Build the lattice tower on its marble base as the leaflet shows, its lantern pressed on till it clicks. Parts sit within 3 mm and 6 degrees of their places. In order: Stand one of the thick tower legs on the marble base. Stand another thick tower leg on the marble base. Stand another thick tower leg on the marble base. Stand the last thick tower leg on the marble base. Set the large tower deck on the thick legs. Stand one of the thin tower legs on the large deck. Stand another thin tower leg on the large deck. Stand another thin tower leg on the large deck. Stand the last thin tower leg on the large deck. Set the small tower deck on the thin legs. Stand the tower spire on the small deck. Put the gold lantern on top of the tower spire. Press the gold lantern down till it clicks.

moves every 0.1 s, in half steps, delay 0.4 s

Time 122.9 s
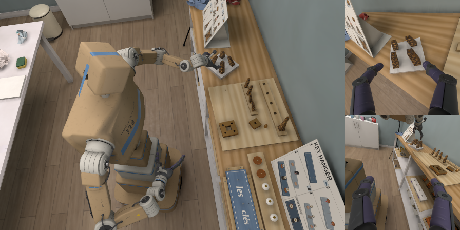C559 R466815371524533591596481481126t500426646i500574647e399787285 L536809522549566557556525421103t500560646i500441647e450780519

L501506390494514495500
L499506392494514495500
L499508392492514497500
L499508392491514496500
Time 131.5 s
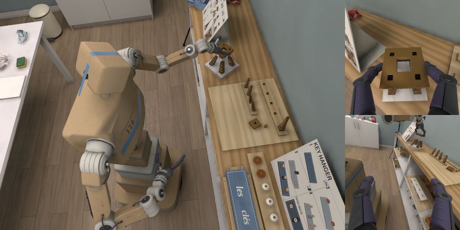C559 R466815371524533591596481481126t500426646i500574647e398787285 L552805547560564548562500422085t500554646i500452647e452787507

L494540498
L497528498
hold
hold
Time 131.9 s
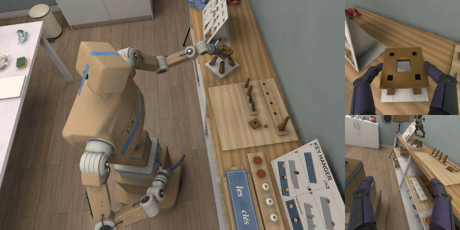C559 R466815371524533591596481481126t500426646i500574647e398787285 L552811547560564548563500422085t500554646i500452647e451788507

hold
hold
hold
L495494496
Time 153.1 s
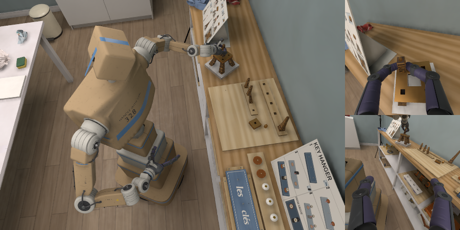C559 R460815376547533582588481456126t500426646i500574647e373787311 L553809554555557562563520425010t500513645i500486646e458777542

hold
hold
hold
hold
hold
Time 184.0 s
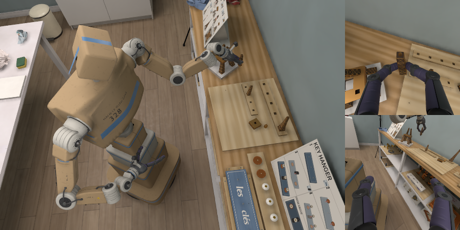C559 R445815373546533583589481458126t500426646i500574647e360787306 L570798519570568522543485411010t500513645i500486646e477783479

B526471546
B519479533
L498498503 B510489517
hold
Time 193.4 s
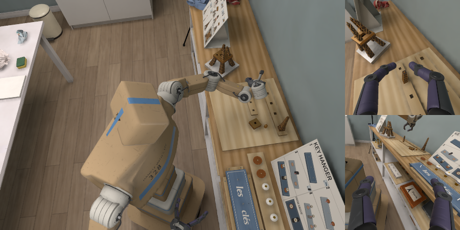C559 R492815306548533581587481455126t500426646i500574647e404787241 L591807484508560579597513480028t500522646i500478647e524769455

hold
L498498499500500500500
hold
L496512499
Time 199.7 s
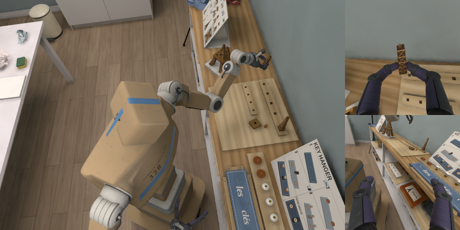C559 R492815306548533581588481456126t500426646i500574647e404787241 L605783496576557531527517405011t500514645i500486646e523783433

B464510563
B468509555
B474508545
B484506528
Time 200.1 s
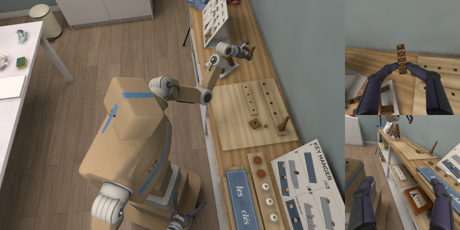C559 R489815321537533587593481468126t500426646i500574647e410787245 L575783525571557541539517410011t500514645i500486646e503783451

hold
hold
hold
hold
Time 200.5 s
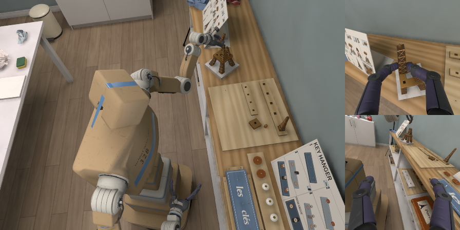C559 R484815335525533591596481480126t500426646i500574647e417787249 L543783548565557550550516415011t500514645i500486646e482783465

hold
L494496501t500477488i500537476
hold
hold
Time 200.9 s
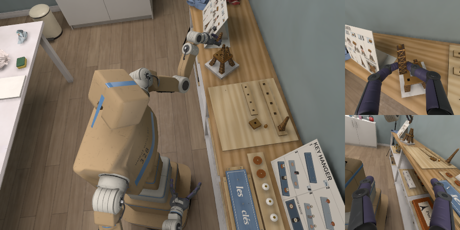C559 R485815335525533591596481480126t500426646i500574647e417787249 L543783548565558550551517415011t500514645i500486646e481783466

L500520497
L501544496499500502500
L502562494
L502570494
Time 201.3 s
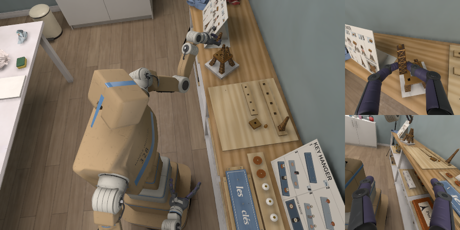C559 R484815335525533591596481480126t500426646i500574647e417787249 L543783548565558550551517415011t500514645i500486646e481783466

L501568496
L497564498
L497552498
L497536498
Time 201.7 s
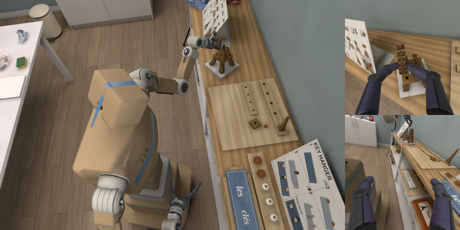C559 R484815335525533591596481480126t500426646i500574647e417787249 L544795547564558549550516415011t500514645i500486646e479787462

L497516498
L498504499
hold
hold
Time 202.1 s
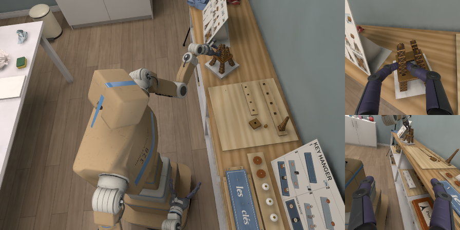C559 R484815335525533591596481480126t500426646i500574647e417787249 L544807547564558550550516415011t500514645i500486646e477789459

hold
hold
L496494499
L494494501
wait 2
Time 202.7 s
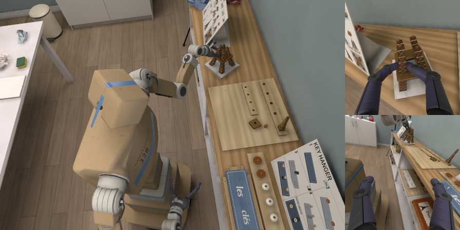C559 R484815335525533591596481480126t500426646i500574647e417787249 L544808547564558550550517415011t500514645i500486646e477790459

hold
L498498499
L498500499502498501500
L498502499
L497502498
L497504498
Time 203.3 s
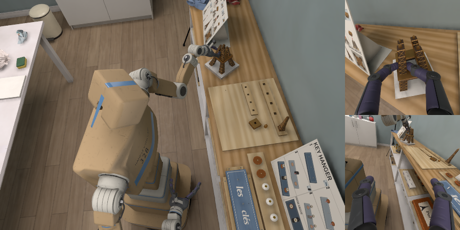C559 R484815335525533591596481480126t500426646i500574647e417787249 L544808548564558550550517415011t500514645i500486646e477790459

L497506500
L497506500
L497506498
L497506498
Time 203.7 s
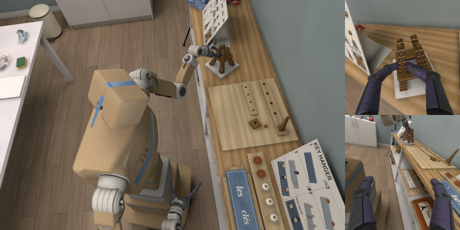C559 R484815335525533591596481480126t500426646i500574647e417787249 L544809547563558551551517416011t500514645i500486646e476790459

L498506499
L498504499
hold
hold
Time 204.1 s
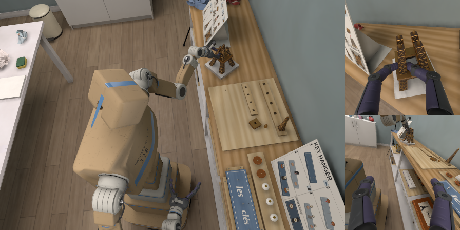C559 R484815335525533591596481480126t500426646i500574647e417787249 L544811548563558551551517416011t500514645i500486646e476790459

L498498499t500483492i500530483
L498496499500500500500t500494498i500511496
L498496499t500501500i500499500
Lt500503500i500497500
Lt500504500i500496500
L495492496
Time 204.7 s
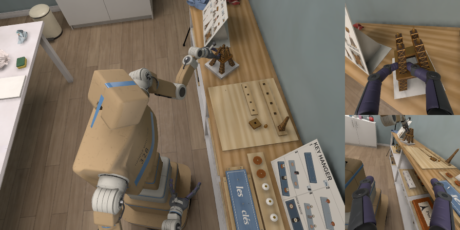C559 R484815335525533591596481480126t500426646i500574647e417787249 L544812548564558551551518416013t500515645i500485647e476791459

L487476490t500501500
L476456485t500501500i500498500
L467434478
L463422472t500502501
L471422478
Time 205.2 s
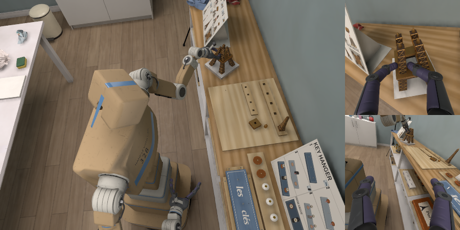C559 R484815335525533591596481480126t500426646i500574647e417787249 L543811547563558551551518416021t500519645i500482647e476791458

L482430487
L491458496
L496482499
hold
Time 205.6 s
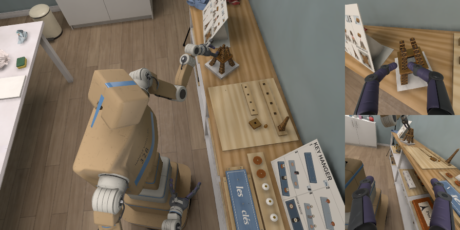C559 R484815335525533591596481480126t500426646i500574647e417787249 L537798542563558551551518416023t500520646i500480647e477791455

L498496499
L499496494t500506500i500494500
L508502473500502500500t500517500i500482500
L518510446497504500500t500522500i500478500
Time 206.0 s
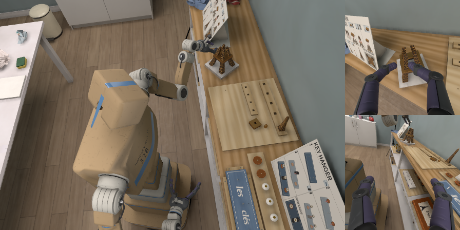C559 R484815335525533591596481480126t500426646i500574647e417787249 L536791542563558551551518416024t500521646i500480647e478790457

L525516424496504499500
L530518410496504499500
L533520402496506499500
L532520404496508499500
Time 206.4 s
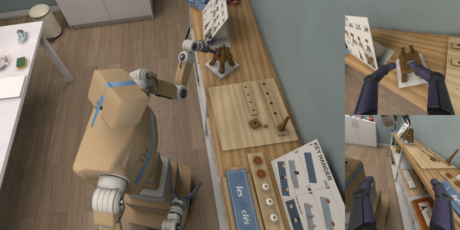C559 R484815335525533591596481480126t500426646i500574647e417787249 L537791538564558550550517415044t500531646i500470647e476792454

L535520404496508499500
L535520404496506499500e448516523
L533522402494506498500e455508537
L533520402494508498500
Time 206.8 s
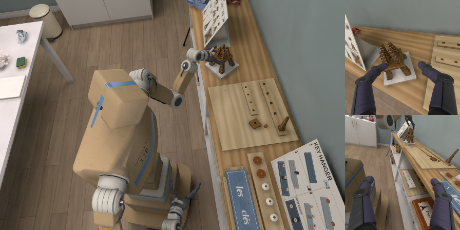C559 R484815335525533591596481480126t500426646i500574647e417787249 L544796519565560546548515413069t500544646i500458647e467798449

L535520404496508499500
L535520404496508499500
L535520404494508501500
L535518399493508500500
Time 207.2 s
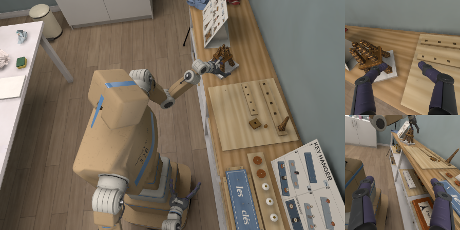C559 R484815335525533591596481480126t500426646i500574647e417787249 L552801498568561541544512411070t500544646i500457647e457800457

L534520401
L534520401496506499500
L533520402494508501500
L533520400493508500500
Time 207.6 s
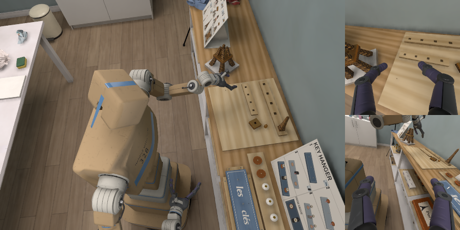C559 R484815335525533591596481480126t500426646i500574647e417787249 L560806478569562536540509409070t500544646i500457647e460796465

L531520398496508499500
L533520400496508499500e539496447
L533520402494508501500
L532518404493506500500
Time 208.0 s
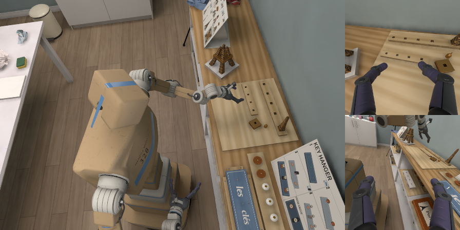C559 R484815335525533591596481480126t500426646i500574647e417787249 L567812457571563531536506407070t500544646i500457647e470793462

L525516416496506499500
L520512433496506499500
L512506461
hold
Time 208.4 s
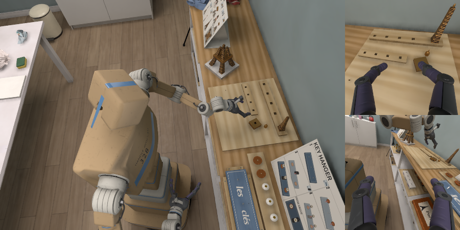C559 R484815335525533591596481480126t500426646i500574647e417787249 L575817436572564526532503405070t500544646i500457647e478792450

L497496500
hold
L499500502500498500500
L504514501500490500500
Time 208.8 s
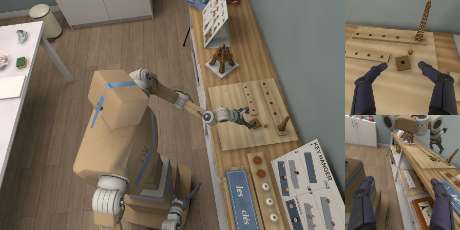C559 R484815335525533591596481480126t500426646i500574647e417787249 L579819424573564523530500404070t500544646i500457647e481791442

L510530500500482500500
L519550504500476500500
L527560508500478500500
L529560512501486498500e522478457
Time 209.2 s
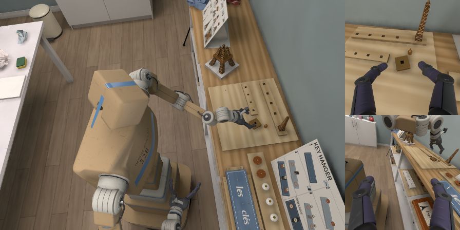C559 R484815335525533591596481480126t500426646i500574647e417787249 L579820424573564523531500405070t500544646i500457647e481791441

L526554515e519478474
L521542516498500499500e517480480
L514530511
L505514506
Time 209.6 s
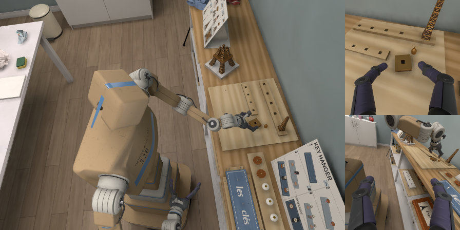C559 R484815335525533591596481480126t500426646i500574647e417787249 L584831425568564535545500411070t500544646i500457647e486787430

L500502503
hold
hold
hold
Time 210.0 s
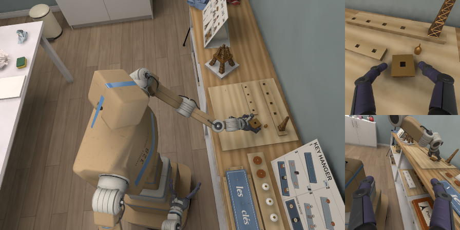C559 R484815335525533591596481480126t500426646i500574647e416787249 L589840428568564535546500411070t500544646i500457647e489784427

hold
L498498503
L499498504
hold
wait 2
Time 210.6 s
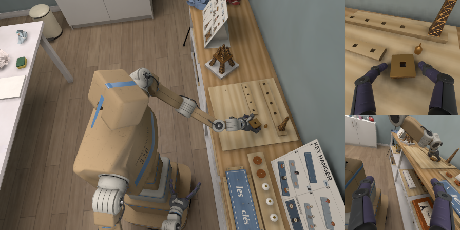C559 R484815335525533591596481480126t500426646i500574647e417787249 L589840428568564535546500411070t500544646i500457647e488784427

Lt500495500i500505500
hold
Lt500495500i500505500
Lt500495500i500505500
Lt500495500i500505500
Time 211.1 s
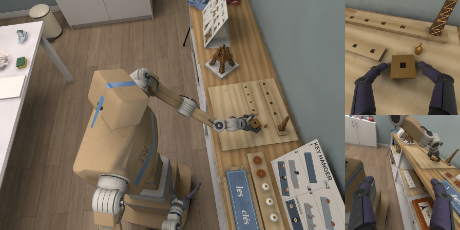C559 R484815335525533591596481480126t500426646i500574647e417787249 L589840428568564535546500411068t500543646i500458647e489783427

Lt500495500i500505500
L496496502t500495500i500505500
Lt500495500i500505500
Lt500499500i500501500
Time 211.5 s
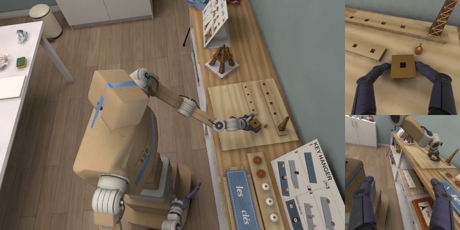C559 R484815335525533591596481480126t500426646i500574647e417787249 L589840428568564535546500411055t500536646i500464647e489784427

Lt500490497i500515496
Lt500480494i500530490
Lt500472490i500541483
L499486502
L498466503t500472490
L495442506
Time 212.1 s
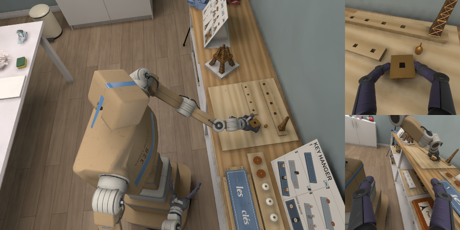C559 R484815335525533591596481480126t500426646i500574647e417787249 L589840428568564535546500411046t500531646i500468646e488784427

L494420515
L487420538500498500500
L476438572500496500500e490512567
L470452597500494500500e482514581
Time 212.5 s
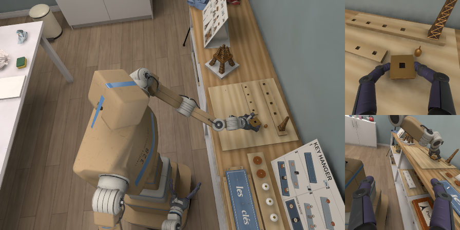C559 R484815335525533591596481480126t500426646i500574647e416787249 L589834428568564535545500411045t500531645i500469646e488785430

L468460606500494500500
L467458610502494501500
L466458609502494501500
L465460606500494500500
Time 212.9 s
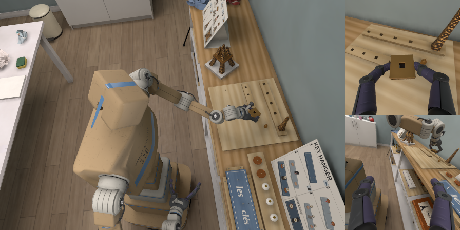C559 R484815335525533591596481480126t500426646i500574647e417787249 L585821441568564536547499412045t500531645i500469646e485788443

L467462605500494500500
L467458608501494498500
L468460603501494498500
L466460602502494501500
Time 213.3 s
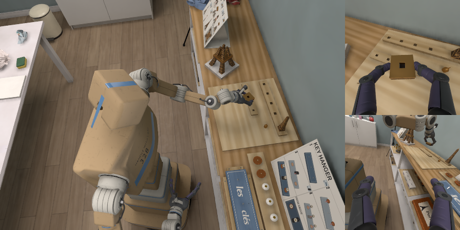C559 R484815335525533591596481480126t500426646i500574647e417787249 L578813463566565538550500414045t500531645i500469646e478790456

L466460602502494501500e486502512
L467460600500494500500e494500505
L467458605501494498500
L467460605501494498500
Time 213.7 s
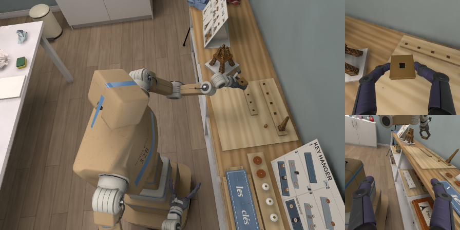C559 R484815335525533591596481480126t500426646i500574647e417787249 L571805486565564541554500416045t500531645i500469646e472792461

L467458605500494500500
L466460602500494500500
L466458602503494500500
L464458605503494500500
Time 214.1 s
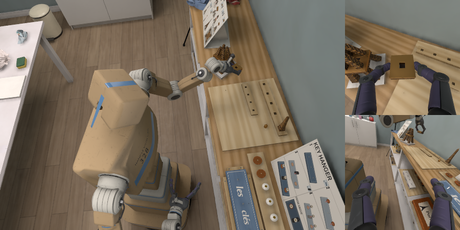C559 R484815335525533591596481480126t500426646i500574647e417787249 L564797508563564543556500417045t500531645i500469646e472792461

L465458604500494500500
L467460595500494500500
L471464583500494500500
L480474557
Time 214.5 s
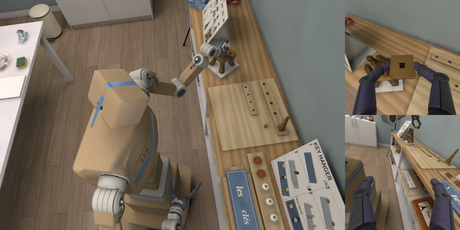C559 R484815335525533591596481480126t500426646i500574647e417787249 L558789530562564545559500419045t500531645i500469646e478786464

L489486524
L495492504
hold
hold
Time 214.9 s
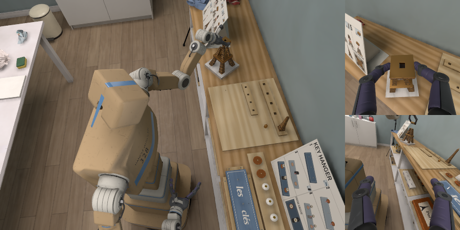C559 R484815335525533591596481480126t500426646i500574647e417787249 L552783547560565547562499421045t500531645i500469646e482778471

hold
hold
L496496495
hold
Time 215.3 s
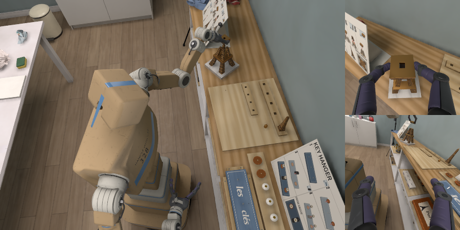C559 R484815335525533591596481480126t500426646i500574647e417787249 L552783548560564547562500422045t500531645i500469646e482778472

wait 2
L498518496501500498500
L499540494
L501544496
L500534497e486516495
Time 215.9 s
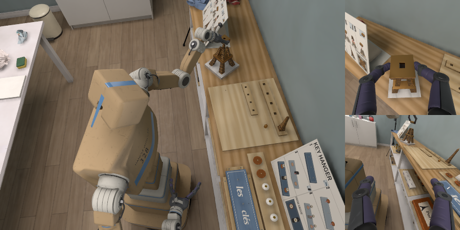C559 R484815335525533591596481480126t500426646i500574647e417787249 L552783547560564547562500422045t500531645i500469646e482778472

L497520498e487512500
Le494506501
hold
hold
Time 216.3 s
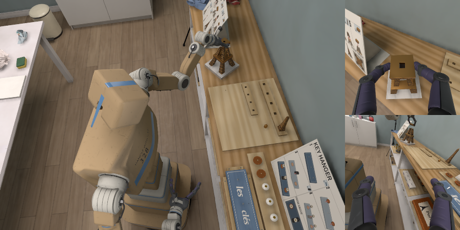C559 R484815335525533591596481480126t500426646i500574647e417787249 L552791547561564547562500421045t500531645i500469646e480782469

hold
hold
L498496499502498501500
L498498499
L498502499
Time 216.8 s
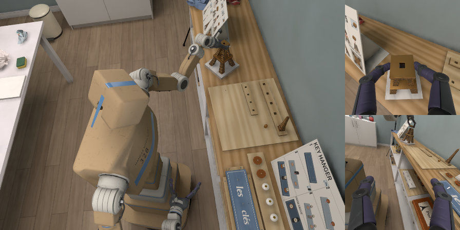C559 R484815335525533591596481480126t500426646i500574647e417787249 L552793547560564548562500422045t500531645i500469646e479783469

L498504499
L497506498
L497506498
L497506498
